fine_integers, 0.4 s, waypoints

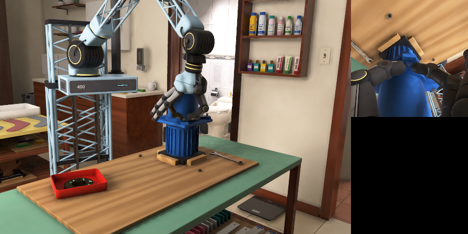R 719 174 995, -19 -5 -98, -34 -93 12, 11, tips 0 -20 158, 30 110 168, 0 15 161, -30 110 168. Base. Camera 1687 -441 1240, -84 50 -21, 51 86 2
71870,17350,99465,29949,-5436,-2662,1127,0,-1962,15801,3034,10981,16799,0,1495,16067,-3034,11035,16754,0,0,0

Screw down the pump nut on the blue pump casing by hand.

71416,17517,99603,30287,-5477,-3441,1309,0,-1958,15801,3034,12247,15863,0,1663,16084,-3034,12302,15833,-1,0,3
